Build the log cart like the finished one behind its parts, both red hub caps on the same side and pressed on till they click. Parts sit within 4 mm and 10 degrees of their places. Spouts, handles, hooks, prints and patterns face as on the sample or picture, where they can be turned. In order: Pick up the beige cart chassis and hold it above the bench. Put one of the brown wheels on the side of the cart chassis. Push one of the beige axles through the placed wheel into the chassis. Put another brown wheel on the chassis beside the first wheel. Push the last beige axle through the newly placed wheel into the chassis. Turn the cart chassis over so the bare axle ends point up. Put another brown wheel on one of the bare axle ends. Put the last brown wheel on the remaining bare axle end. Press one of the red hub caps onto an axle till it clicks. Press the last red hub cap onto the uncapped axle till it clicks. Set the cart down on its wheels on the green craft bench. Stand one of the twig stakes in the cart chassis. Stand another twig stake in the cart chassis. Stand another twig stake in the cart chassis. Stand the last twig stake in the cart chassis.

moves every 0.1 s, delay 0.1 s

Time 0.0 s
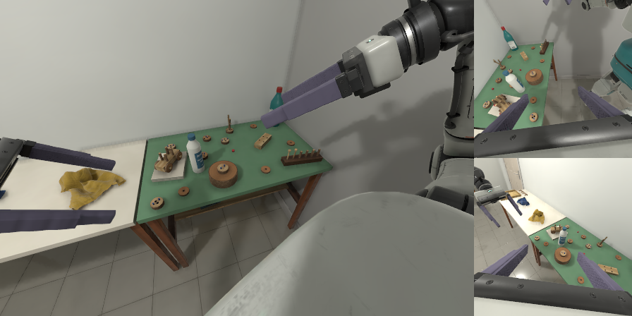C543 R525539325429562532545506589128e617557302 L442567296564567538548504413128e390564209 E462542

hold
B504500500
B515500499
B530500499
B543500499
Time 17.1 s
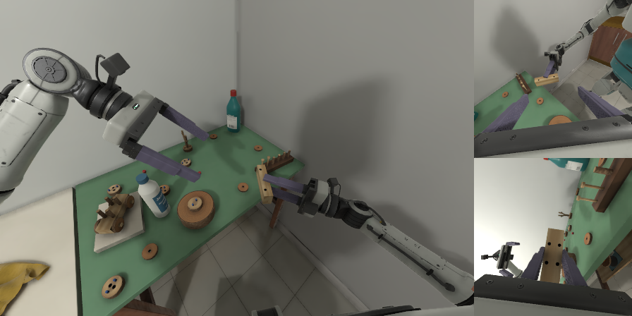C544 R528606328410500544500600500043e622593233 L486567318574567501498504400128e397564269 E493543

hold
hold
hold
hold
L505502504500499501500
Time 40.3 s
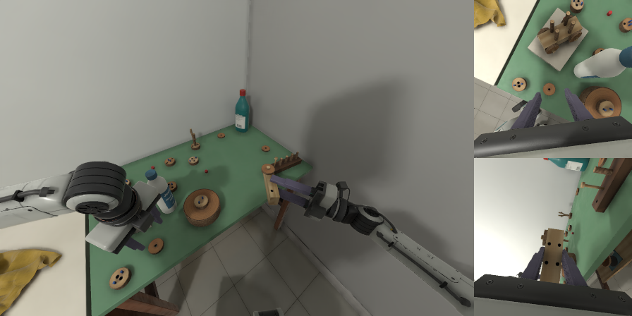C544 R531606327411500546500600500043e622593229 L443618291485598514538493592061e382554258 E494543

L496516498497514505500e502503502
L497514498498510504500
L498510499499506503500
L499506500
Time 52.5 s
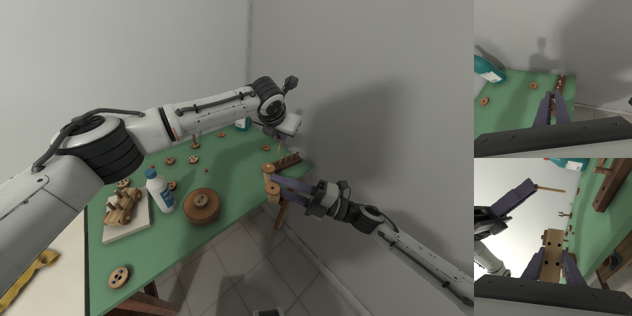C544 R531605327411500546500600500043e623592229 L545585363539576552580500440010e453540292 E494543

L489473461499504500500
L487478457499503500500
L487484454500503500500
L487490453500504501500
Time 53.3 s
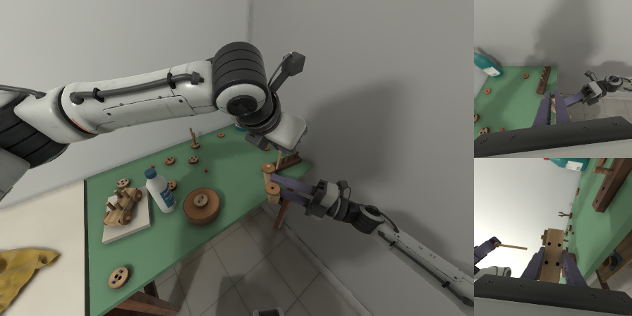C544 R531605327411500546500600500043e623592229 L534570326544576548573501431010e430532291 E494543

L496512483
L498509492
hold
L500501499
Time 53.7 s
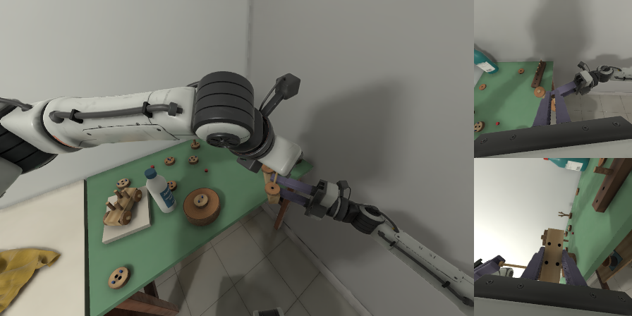C544 R531605327411500546500600500043e623592229 L532574317545576546572500430010e427534290 E494543

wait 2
L500501500
L500503500
L499505500
L499505500
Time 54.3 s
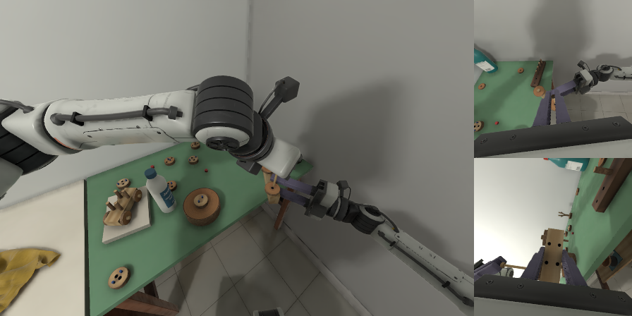C544 R531605327411500546500600500043e623592229 L532575317545576546572500430010e427534290 E494543

L500505500
L500505500
L500505500
L500505500
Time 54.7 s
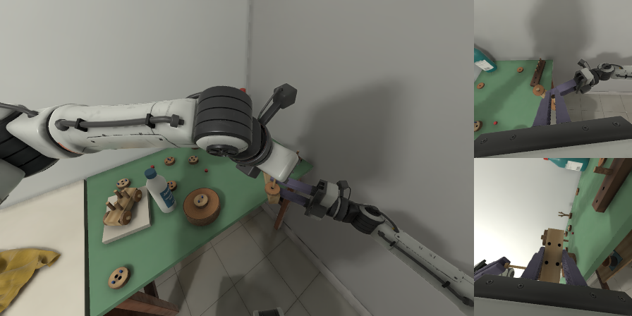C544 R531605327411500546500600500043e623592229 L532577317545576546572500430010e427536290 E494543

L500505500
L500506499
L500505500
L500504500
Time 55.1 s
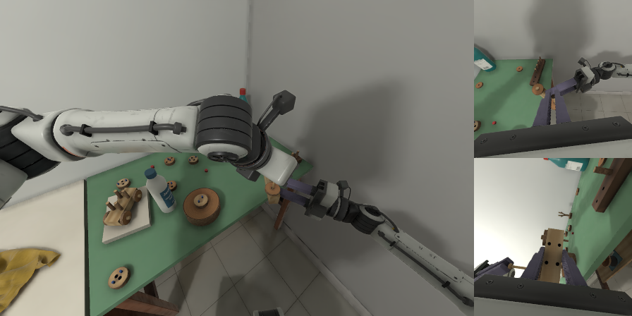C544 R531605327411500546500600500043e623592229 L532580317545576546572500430010e427537290 E494543

L500505500
L500505500
L500504500
hold
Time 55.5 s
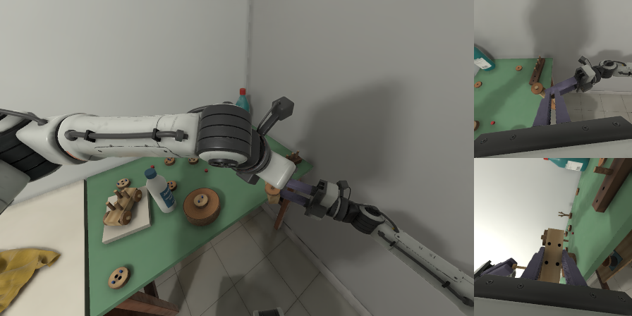C544 R531605327411500546500600500043e623592229 L532582317545576546572500430010e426538290 E494543

hold
hold
L500504500
L500510500
L500517500
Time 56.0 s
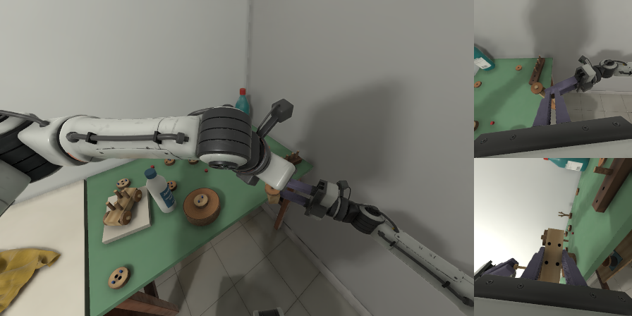C544 R531605327411500546500600500043e623592229 L532583317545576546572500430010e426539290 E494543

L500522500
L500522500
L500518500
L499512500
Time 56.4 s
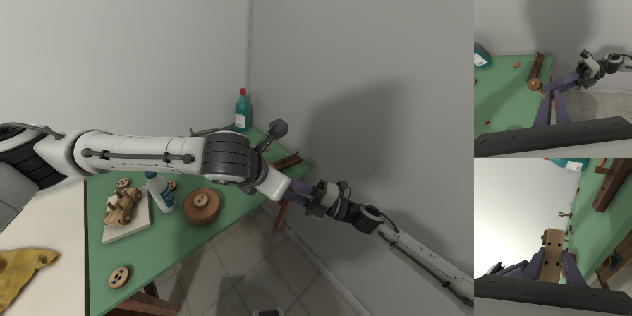C544 R531605327411500546501600500043e623592229 L532592317545576546572500430010e426544290 E494543

L499507500
L500503500
hold
hold
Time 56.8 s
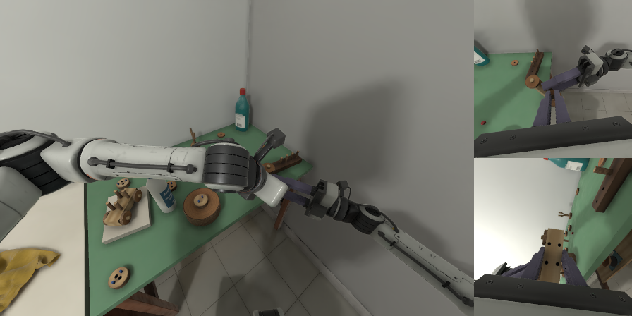C544 R531605327411500546501600500043e623592229 L531595317545576546572500430010e426546290 E494543

L500500500500500500517
hold
hold
hold
hold
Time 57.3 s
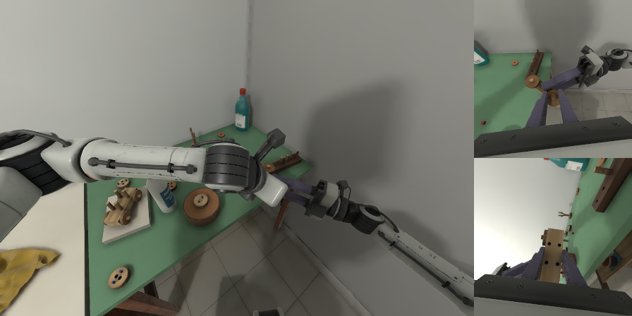C544 R531605327411500546500600500043e623592229 L531595317545576546572500430027e426546290 E494543

hold
L500498500
L500496500
L501491499
L502486499
L503485500500500499500
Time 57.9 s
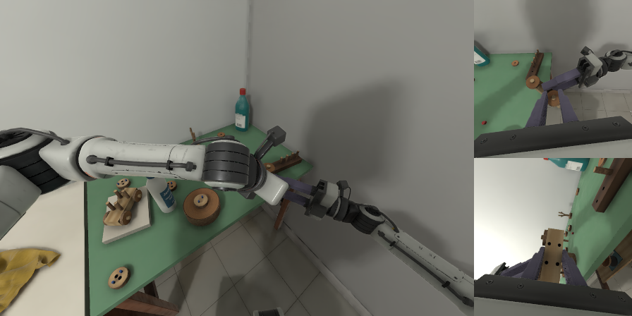C544 R531605327411500546500600500043e623592229 L532593317545576546572500430027e426545290 E494543

L503485500500500498500
L503488500
L503493499
L502496499500500499500
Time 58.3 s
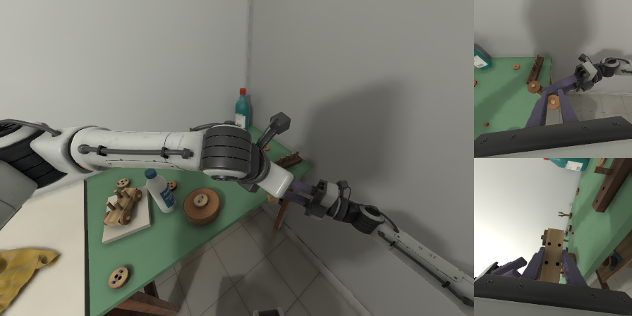C544 R531605327411500546500600500043e623592229 L533587317547575546572499430027e427542290 E494543

L501498500
hold
hold
hold
B500500502
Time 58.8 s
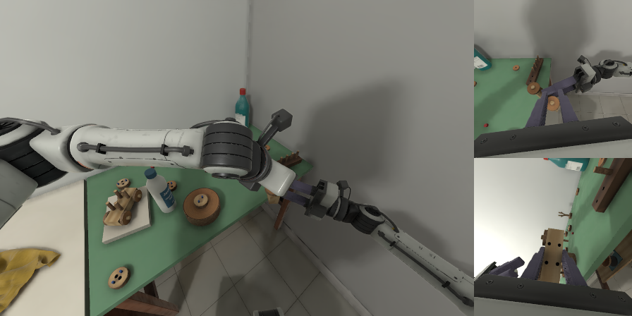C544 R531605327411500546500600500043e623592229 L534586317547575546572498430027e427542290 E494543

B500500505
B500500508
B500500508
hold
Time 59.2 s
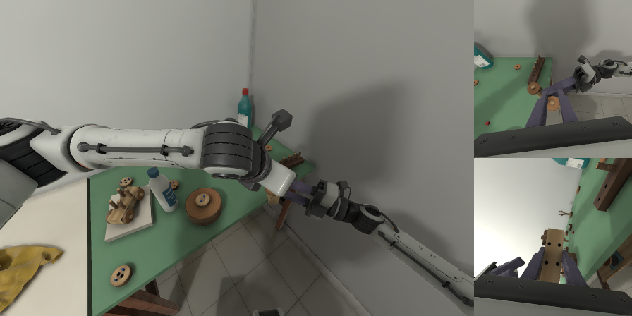C544 R531605327411500546500600500043e623592229 L534586316547575546572498430027e427542291 E494543

hold
B500500501
B500500503
B500500504
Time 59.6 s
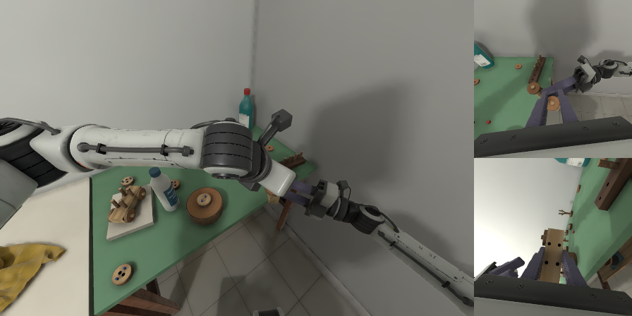C544 R531605327411500546500600500043e623592229 L534586316547575546572498430027e427542290 E494543

B500500504
B500500505
B500500506
B500500506
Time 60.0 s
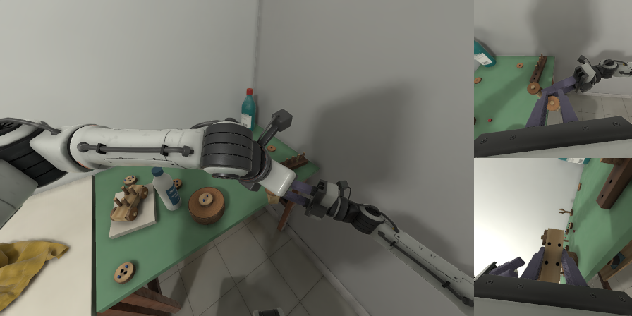C544 R531605327411500546500600500043e623592229 L534586316547575546572498430027e427542291 E494543

B500500507
B500500508
B500500508
B500500508
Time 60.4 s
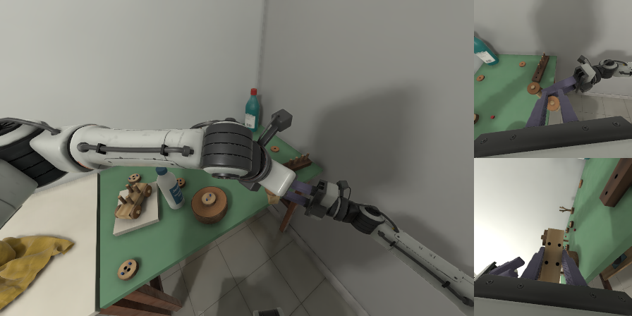C544 R531605327411500546500600500043e623592229 L534586316547575546572498430027e427542291 E494543

B500500508
B500500508
B500500508
B500500509
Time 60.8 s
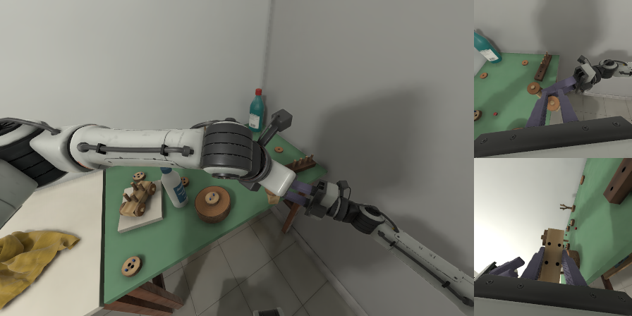C544 R531605327411500546500600500043e623592229 L534586316547575546572498430027e427542291 E494543

B500500509
B500500508
B500500507
B500500506
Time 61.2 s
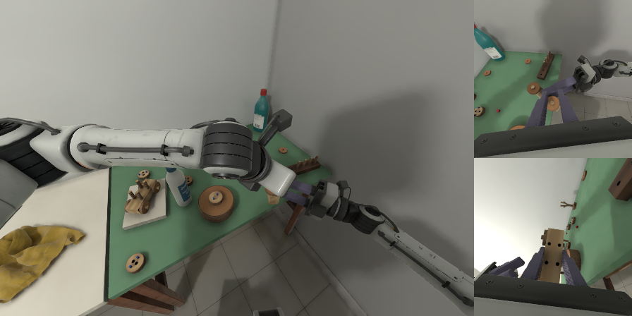C544 R531605327411500546500600500043e623592229 L534586316547575546572498430027e427542291 E494543

B500500506
B500500506
B500500505
B500500504
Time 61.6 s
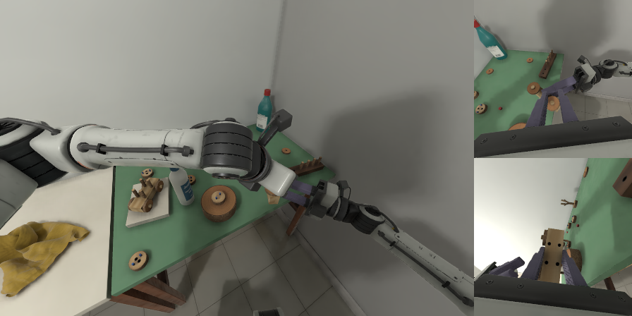C544 R531605327411500546500600500043e623592229 L534586316547575546572498430027e427542291 E494543

hold
B500500502
hold
B502500497
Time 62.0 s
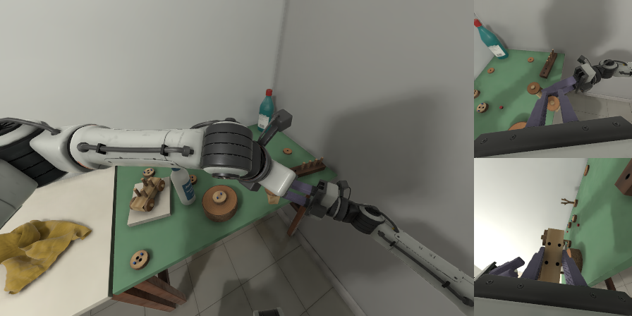C544 R531605327411500546500600500043e623592229 L534586316547575546572498430027e427542290 E494543

B507500486
B514500471
R501500501 L501501501 B521499455
B527498443
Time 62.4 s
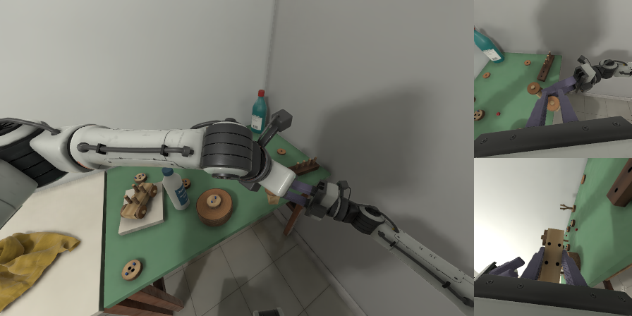C544 R532605327411500546501600500043e623592230 L534586317547575546572498430027e426542288 E494543

R501500500 L501501500 B531498436
R501500500 B532498433
B531498434
B528499440
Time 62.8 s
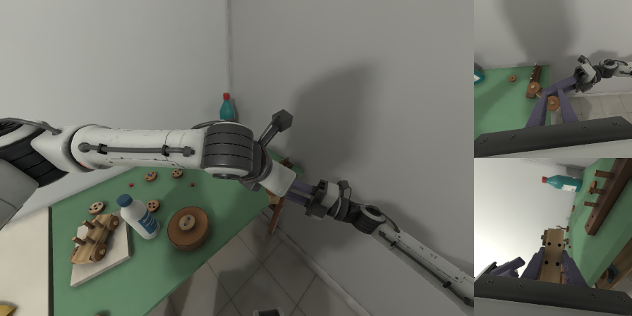C544 R532605327411500546501600500043e623592230 L534586316547575546572498430027e425542286 E494543

B524499449
B518499463
B510499479
R498499499
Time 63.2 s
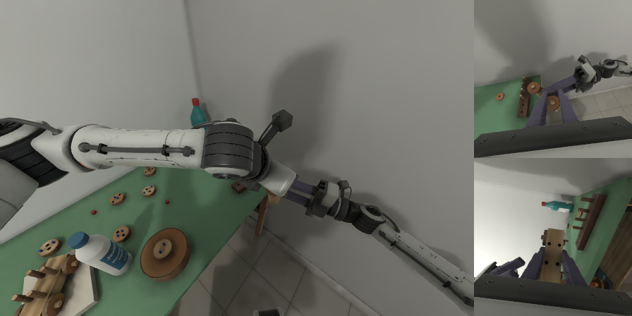C544 R532605327411500546500600500043e623592229 L534586316547575546572498430027e426542289 E494543

L499499499
R499499500
hold
hold
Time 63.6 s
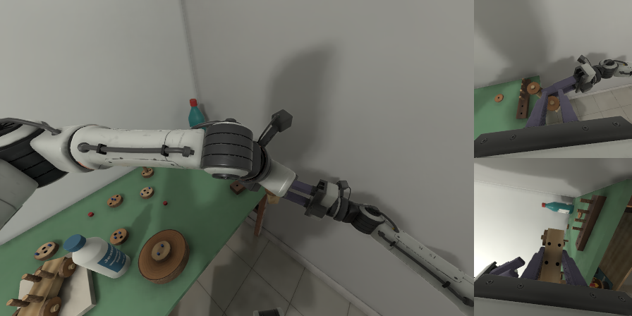C544 R531605327411500546500600500043e623592229 L534586316547575546572498430027e427542290 E494543

hold
L495500504500499500500
L489500509500497500500
L479501516500494500500
L471502523500492500503
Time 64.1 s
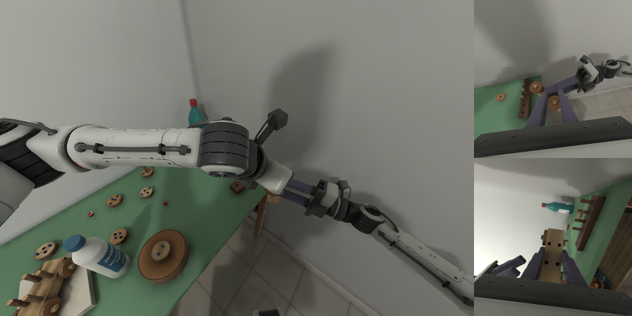C544 R532605328411500546500600500043e623592229 L531586318546575547573498432027e425542290 E494543

L464504529500491500500
L460504533500490501509
R499499500501499498500 L459505534500489501500
R498498500503499496500 L459506533500489500506
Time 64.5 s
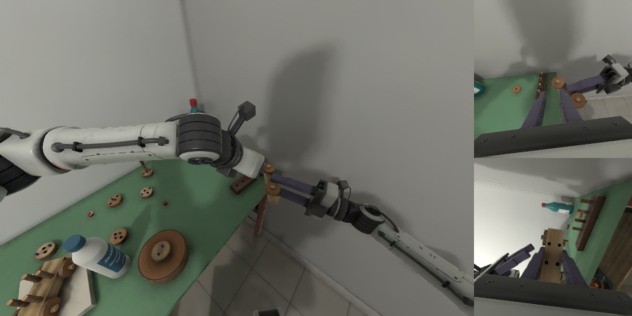C544 R532605327411500546500600500043e623592229 L516588331539575553582498442036e415542287 E494543

R495497500506498493500 L458507533500490500500
R492496499508496490500 L459508533500490501507
R490496499509495488500 L459509533499489501500
R489497500510494487500 L459509532500489500506
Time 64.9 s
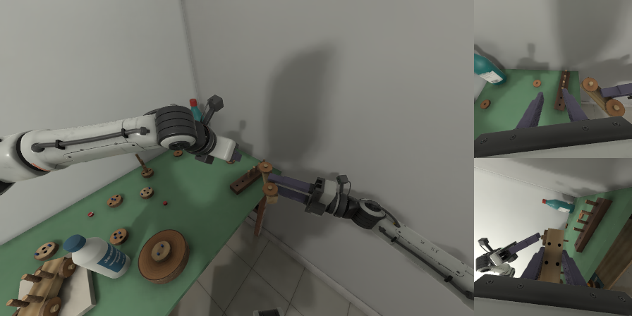C544 R529604327410506543511599509043e625589233 L498591346530576558590498456049e407544282 E494543

R487497500511494487500 L459510532500489500500
R487498499511493487500 L459511532500489501505
R487499499510493488500 L460512532500490501500
R487499500510492488500 L459513532500490500500
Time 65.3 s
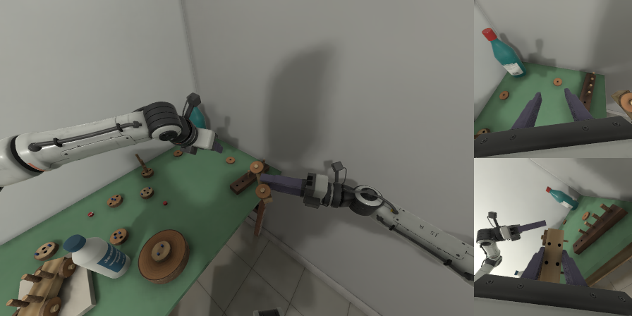C544 R524603327409519537529592526043e628583241 L480595360520576562596498472060e402546279 E494543

R487500500511492488500 L459514531500489500500
R487500500511492488500 L460514531501489501500
R486501499511491489500 L461516531501489501500
R486501499510490489500 L461517530500489500500
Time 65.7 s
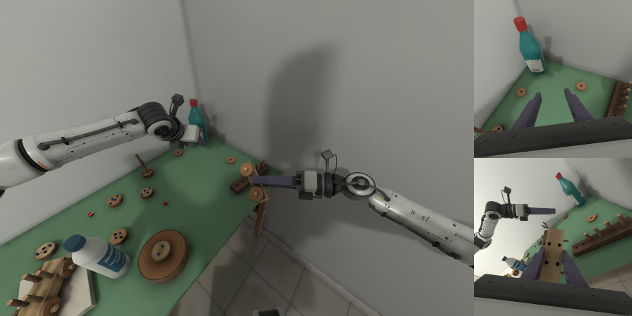C544 R518603327409531529541579545043e628579250 L461602374509576564599499487060e401548279 E494543

R487501500510490489500 L461519529500489500500
R487500500510490490500 L462520529500490501500
R487501499510489490500 L464523528500490501500
R487502499510489490500 L466524526501490500500
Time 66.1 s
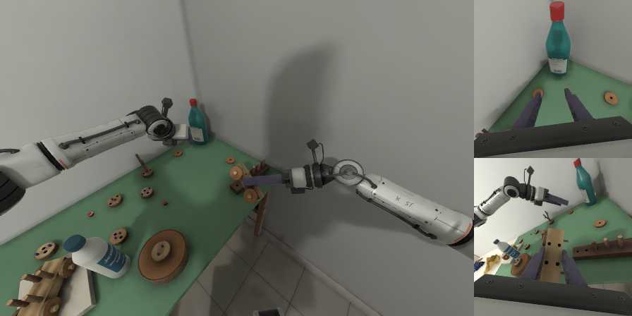C544 R512604327412542521545563563043e624579259 L444610387498577564600500504060e406552281 E494543

R487502499510488491500 L472523522501491500500
R487501499510488491500 L479520517500493501500
R487501500510488491500 L488515510500496501500
R487502499509487492500 L494508505501498500500
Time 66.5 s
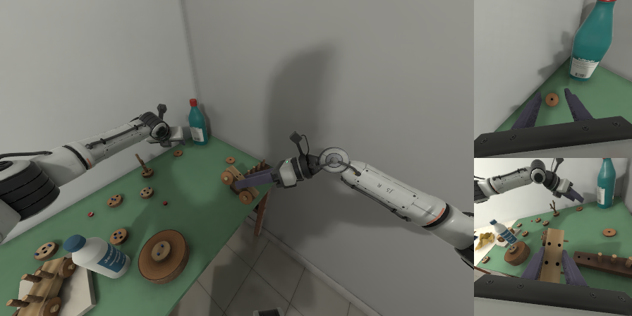C544 R506605327416552513540546579043e618579268 L431620397489577563599500517060e415556284 E494543

R487503499509487492500 L498503502
R487503499509487492500
R487502500509486493500
R488502500508486493500
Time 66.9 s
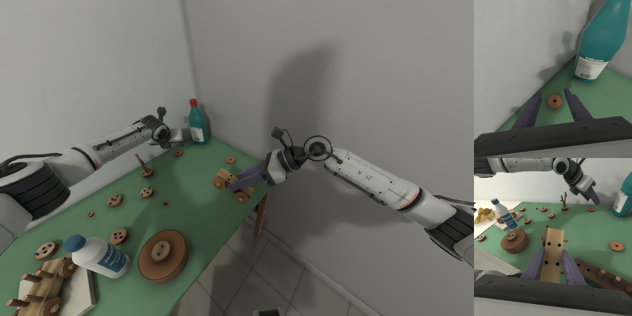C544 R500606326422562504528529592043e610578277 L429623399488577563598500519060e416558285 E494543

R488503499508486493500
R488503499508485494500
R488504499507485494500
R488504500507485494500
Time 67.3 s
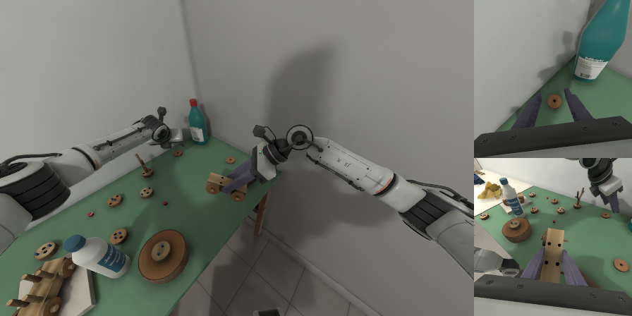C544 R495608326429570495508515599043e601576285 L430623398488577563598500519060e416558285 E494543

R488504500507484494500
R488504500507484495500
R488505499507484495500
R489506499506484495500
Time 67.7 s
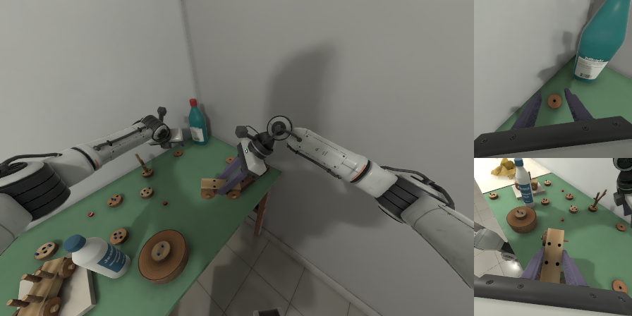C544 R489610326438577486484505599043e591573292 L430623398488577563598500519060e416558285 E494543

R489505500505484496500
R490506500505483497500
R490506499505483497500
R490507499504483497500
